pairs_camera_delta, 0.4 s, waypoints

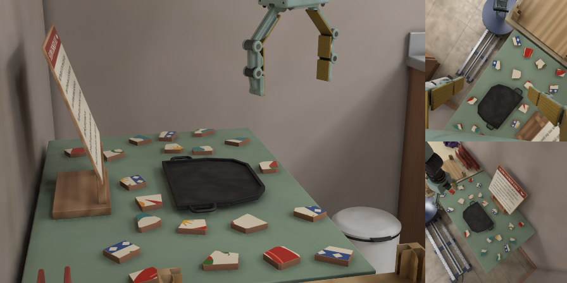R 158 -108 1245, 2 95 31, -78 21 -59, 176. Base. Camera 539, -1 -95 -30

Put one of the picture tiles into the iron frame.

position x=+0 y=+0 z=+1 rotation rx=-0.6 ry=-0.1 rz=+0.4 grip=+1 | base forward=-24 left=+13 turn_left=+2.1
